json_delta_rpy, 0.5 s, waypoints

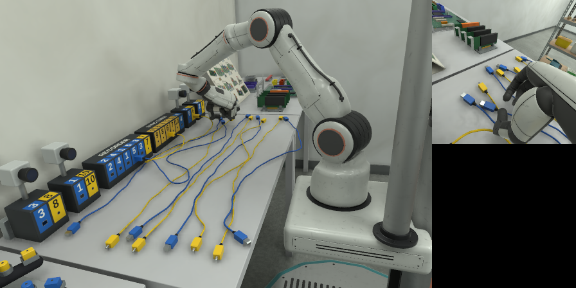R 542 -428 32, 16 -34 -93, -90 -44 0, 7, tips 25 46 155, 25 88 157, 8 61 105, -14 57 94, -31 55 85. Base. Camera 86 826 429, 35 -87 -36, -94 -34 -8

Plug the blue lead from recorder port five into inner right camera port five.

{"arm": {"position": {"x": 7.2, "y": -14.9, "z": -11.3}, "rotation": {"roll": 0.1, "pitch": 0.2, "yaw": -0.7}, "grip": 0.06, "index": {"index_x": -0.2, "index_y": -1.2, "index_z": -0.6}, "middle": {"middle_x": -0.1, "middle_y": 0.3, "middle_z": 0.4}, "ring": {"ring_x": 0.0, "ring_y": 0.1, "ring_z": 0.3}, "little": {"little_x": 0.3, "little_y": 0.0, "little_z": 0.0}}}
